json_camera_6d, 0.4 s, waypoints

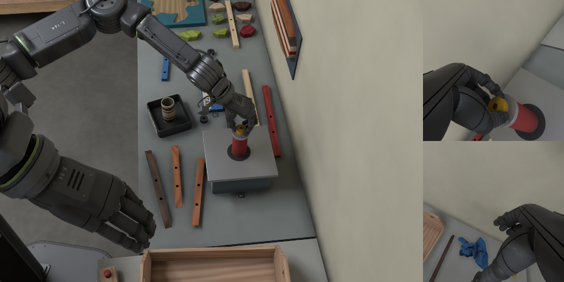R -123 92 528, -1 60 80, 99 12 -9, 81, tips 13 -10 103, 18 89 104, 3 90 105, -11 90 102, -24 88 86. L 77 -33 1188, 0 60 80, -99 -13 9, 16, tips 15 -25 104, 23 -53 105, 2 -54 105, -10 -47 102, -23 -49 92. Base. Camera 1147, 0 -60 -80
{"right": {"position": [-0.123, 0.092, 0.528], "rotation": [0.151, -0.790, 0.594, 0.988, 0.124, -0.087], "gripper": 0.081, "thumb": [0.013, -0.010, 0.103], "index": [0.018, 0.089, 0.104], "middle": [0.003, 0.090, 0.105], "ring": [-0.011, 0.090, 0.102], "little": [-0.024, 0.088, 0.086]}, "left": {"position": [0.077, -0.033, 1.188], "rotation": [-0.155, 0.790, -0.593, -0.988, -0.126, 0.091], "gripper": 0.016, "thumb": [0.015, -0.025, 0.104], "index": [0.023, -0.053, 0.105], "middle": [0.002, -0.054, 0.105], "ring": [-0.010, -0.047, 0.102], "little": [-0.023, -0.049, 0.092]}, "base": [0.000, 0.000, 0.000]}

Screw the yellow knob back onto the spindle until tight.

{"right": {"position": [-0.123, 0.093, 0.528], "rotation": [0.151, -0.791, 0.593, 0.988, 0.124, -0.087], "gripper": 0.081, "thumb": [0.013, -0.010, 0.103], "index": [0.018, 0.089, 0.104], "middle": [0.003, 0.090, 0.105], "ring": [-0.011, 0.090, 0.102], "little": [-0.024, 0.088, 0.086]}, "left": {"position": [0.078, -0.033, 1.188], "rotation": [-0.274, 0.770, -0.576, -0.962, -0.222, 0.162], "gripper": 0.002, "thumb": [0.014, -0.060, 0.086], "index": [0.017, -0.032, 0.096], "middle": [0.004, -0.041, 0.099], "ring": [-0.010, -0.047, 0.102], "little": [-0.023, -0.049, 0.092]}, "base": [0.000, 0.000, 0.000]}
